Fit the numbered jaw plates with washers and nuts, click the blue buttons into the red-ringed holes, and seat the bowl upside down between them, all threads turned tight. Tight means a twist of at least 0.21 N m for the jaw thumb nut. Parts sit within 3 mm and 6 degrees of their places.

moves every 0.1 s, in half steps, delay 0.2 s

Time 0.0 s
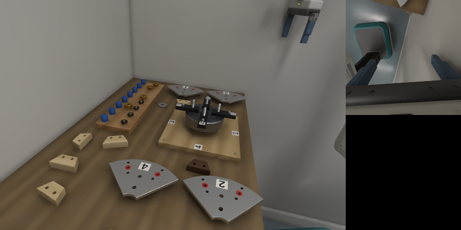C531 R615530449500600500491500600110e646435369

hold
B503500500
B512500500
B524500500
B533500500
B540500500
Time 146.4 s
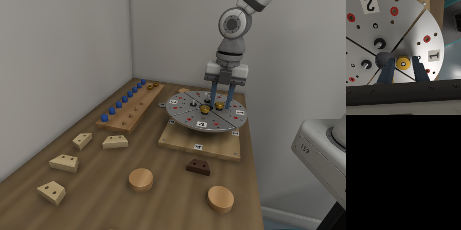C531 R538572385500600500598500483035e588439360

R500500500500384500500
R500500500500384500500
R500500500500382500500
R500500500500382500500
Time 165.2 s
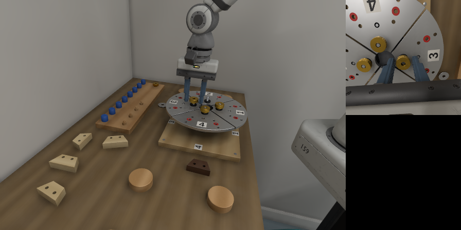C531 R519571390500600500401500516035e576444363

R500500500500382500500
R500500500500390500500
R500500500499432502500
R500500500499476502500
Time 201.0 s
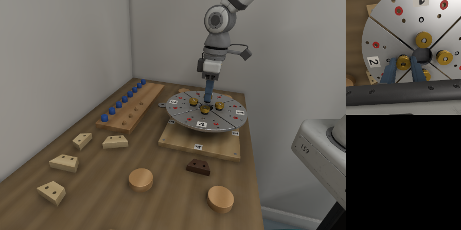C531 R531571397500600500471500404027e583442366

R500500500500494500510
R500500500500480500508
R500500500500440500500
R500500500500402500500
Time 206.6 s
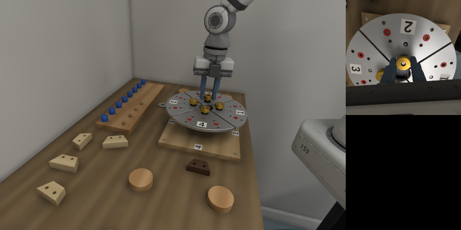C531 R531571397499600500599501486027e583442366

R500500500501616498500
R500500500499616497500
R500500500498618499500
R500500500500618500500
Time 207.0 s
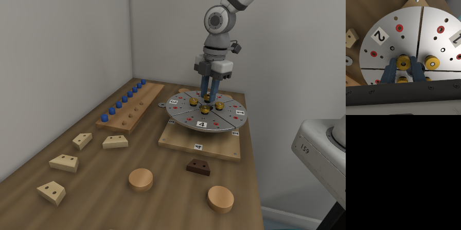C531 R531571397500600500543500410027e582442366

R500500500500610500500
R500500500500568500500
R500500500500524500500
hold
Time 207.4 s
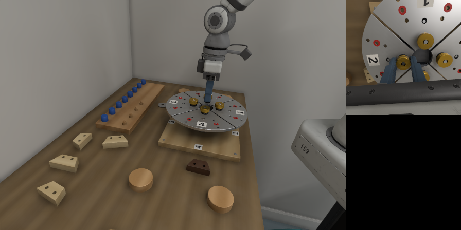C531 R531571397500600500471500404027e582442366

hold
R500500500500494500510
R500500500500480500508
R500500500500440500500
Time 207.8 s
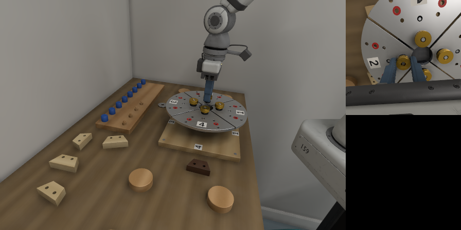C531 R531571397500600500470500405027e582442366

R500500500500402500500
R500500500500386500500
R500500500500384500500
R500498500498384499500
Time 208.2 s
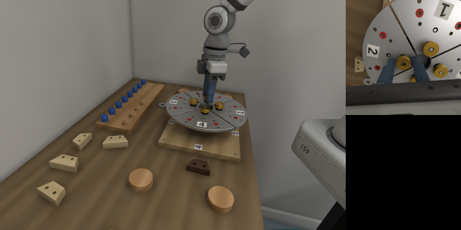C531 R531571397500600500522500403035e582442366

R500498500498384499500
R500500500499382502500
R500500500499382502500
R502500501500382500500
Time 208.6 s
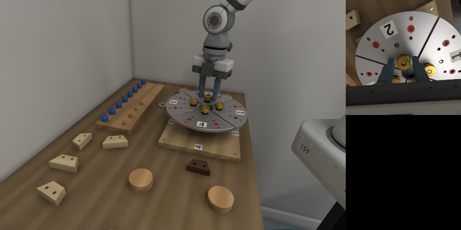C531 R531571397500600500589500455035e582442366

R500500500500382500500
R500500500500384500500
R500500500500384500500
R500500500500382500500
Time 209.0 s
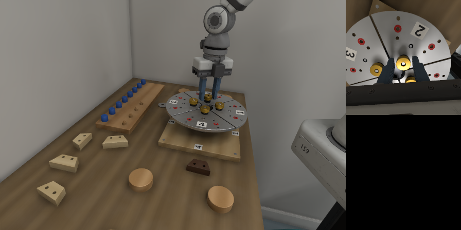C531 R531571397500600500591500541035e582442366

R500500500499382502500
R500500500499384502500
R500498500500384500500
R500498500500382500500
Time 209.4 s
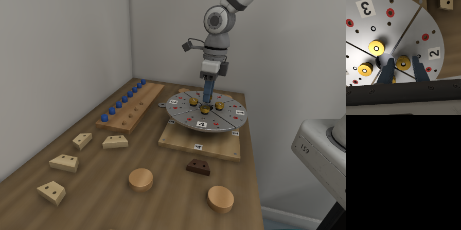C531 R531571397499600500526501597035e582442366

R500500500500382500500
R502500501500382500500
R500500500500382500500
R500500500499384502500
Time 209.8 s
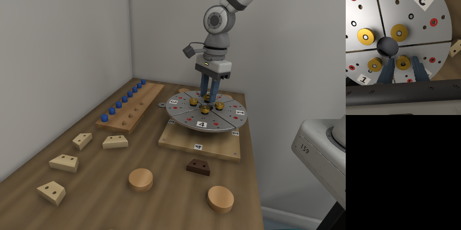C531 R531571397500600500441500581035e582442366

R500500500499384502500
R500500500502382501500
R500500500502382501500
R501500498500384500500
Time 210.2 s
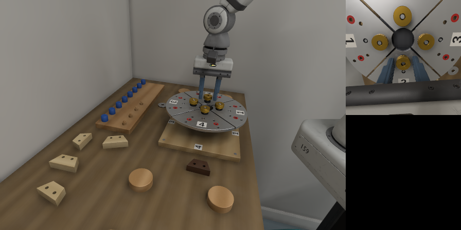C531 R531571397500600500400500506035e582442366

R500498500500392500500
R500498500500432500500
R500500500500476500500
hold
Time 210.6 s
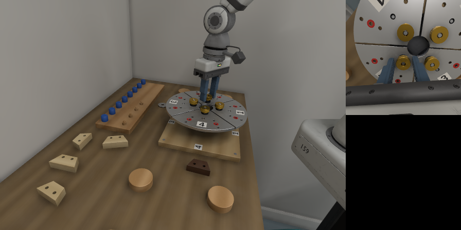C531 R531571397500600500427500431035e582442366

hold
R500500500500508500465
R500500500500520500500
R500500500500558500500
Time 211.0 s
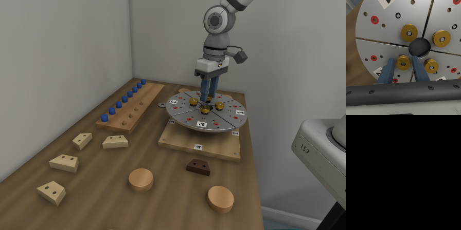C531 R531571397500600500430500429035e582442366

R500500500500596500500
R500500500500614500500
R500500500500618500500
R500500500500618500500
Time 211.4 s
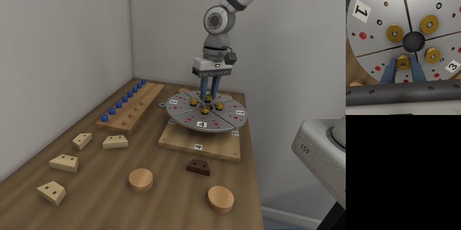C531 R531572397500600500404500473027e582442366

R500500500500616500500
R500500500500616500500
R500500500500618500500
R500500500500618500500
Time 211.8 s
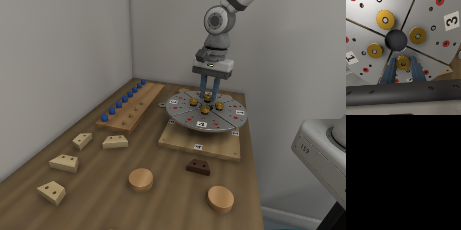C531 R531572397500600500418500558027e582442366

R500500500500618500500
R500500500500618500500
R500498500500616500500
R500498500498616499500
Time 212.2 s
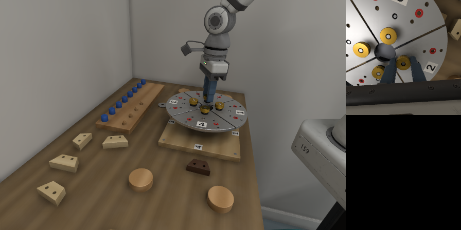C531 R531572397499600500494500600027e582442366

R500500500498618499500
R500500500500618500500
R500500500500618500500
R500500500498618499500
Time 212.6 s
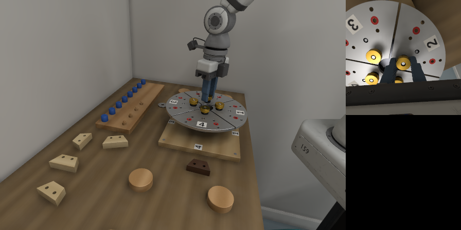C531 R531572397500600500573500568027e582442366

R500500500500618500500
R500500500501616498500
R500500500498616499500
R500500500500618500500
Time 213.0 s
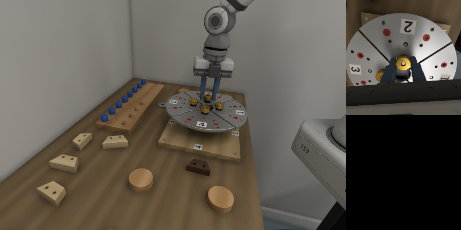C531 R531572397499600500599501486027e582442366

R500500500501618498500
R500500500498618499500
R500500500498618499500
R500500500498618499500
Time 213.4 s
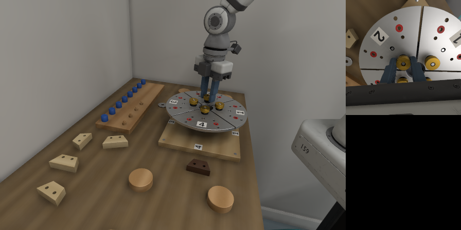C531 R531572397500600500552500415027e582442366

R500500500498608499500
R500500500498568499500
hold
R500498500500504500500
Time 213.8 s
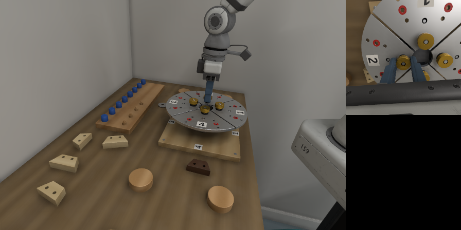C531 R531572397500600500474500403027e582442366

hold
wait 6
R500496500500494500510
R500496500500480500508
R500496500500440500500
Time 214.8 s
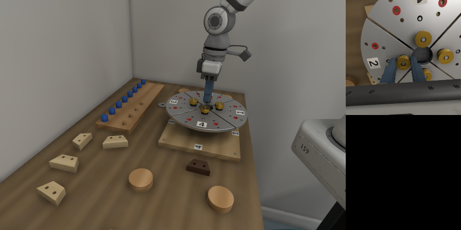C531 R531572397500600500469500405027e582442366

R500498500500404500500
R500500500500386500500
R500500500500382500500
R501500498500384500500
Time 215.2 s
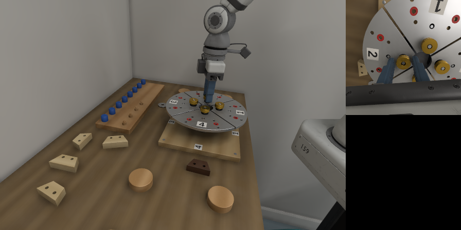C531 R531571397500600500511500401035e582442366

R503500499500384500500
R502500501500382500500
R500500500498382499500
R500500500498384499500
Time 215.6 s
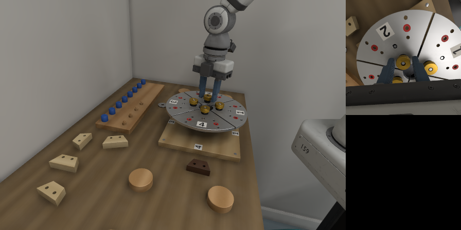C531 R531571397500600500584500445035e582442366

R500500500500384500500
R500500500499382502500
R500498500499382502500
R500500500500382500500
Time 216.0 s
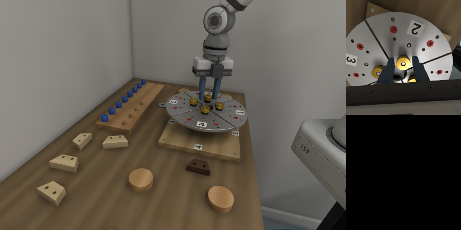C531 R531572397500600500595500530035e582442366

R500500500500382500500
R500500500500384500500
R500500500500384500500
R500500500500382500500
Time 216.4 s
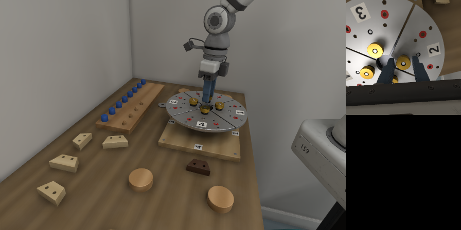C531 R531571397500600500536500593035e582442366

R500498500499382502500
R500498500499384502500
R500500500502384501500
R500500500502382501500
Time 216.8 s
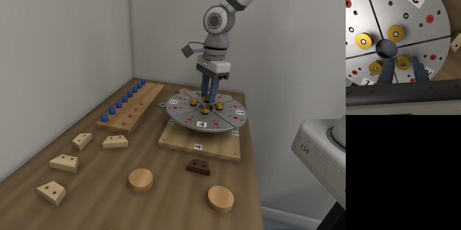C531 R531571397500600499451500587035e582442366

R500500500500382500500
R502500501500384500500
R500500500500384500500
R500500500500382500500
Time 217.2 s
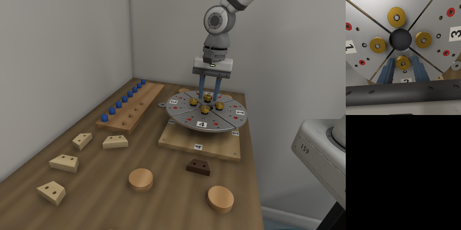C531 R531571397500600500401500517035e582442366

R500500500500390500500
R500500500499432502500
hold
R500498500500496500500
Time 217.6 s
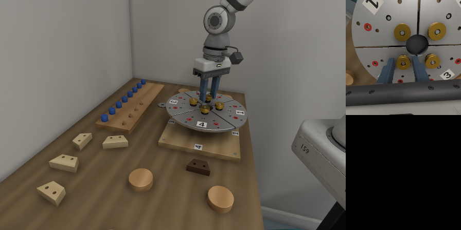C531 R531572397500600500423500436035e582442366

hold
R500500500
hold
hold
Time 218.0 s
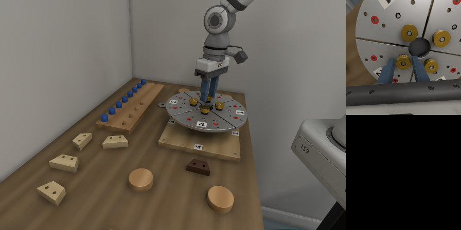C531 R531571397500600500431500428035e582442366

hold
R500502500
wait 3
R502498501500508500465
R500500500500522500500
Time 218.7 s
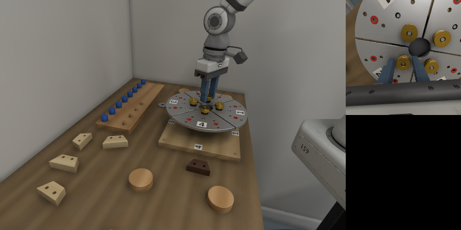C531 R531572397500600500430500428035e582442366

R500500500500558500500
R500500500500596500500
R500500500500614500500
R500500500500616500500
